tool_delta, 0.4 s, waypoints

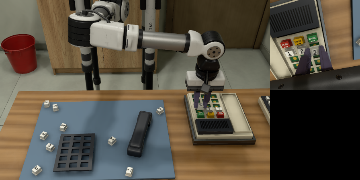R 214 655 712, 0 100 0, -100 0 -1, 19. Base. Camera 725, 0 64 77, 100 0 0

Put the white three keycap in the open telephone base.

R500500517500500500496 B500500500
